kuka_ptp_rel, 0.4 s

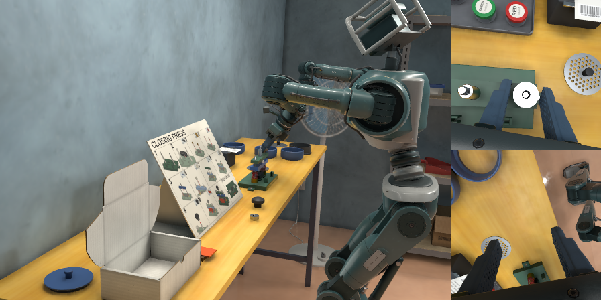R joints 114 79 -103 115 -76 92 -44, 377 -342 218, 2 14 -99, -99 17 1, 60. L joints 97 6 -107 104 -122 74 98, 466 -60 125, 56 -8 -83, -14 -99 0, 35. Torso joints 378. Base. Camera 3 1763 544, 32 -92 -22, -94 -33 3

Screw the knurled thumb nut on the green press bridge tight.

R: PTP_REL {A1 0.08, A2 -0.10, A3 0.06, A4 -0.08, A5 0.10, A6 0.13, A7 0.04}
L: PTP_REL {A1 -4.02, A2 -6.34, A3 7.76, A4 -20.38, A5 19.94, A6 12.04, A7 15.35}
SET_torso({t1 -1.0})
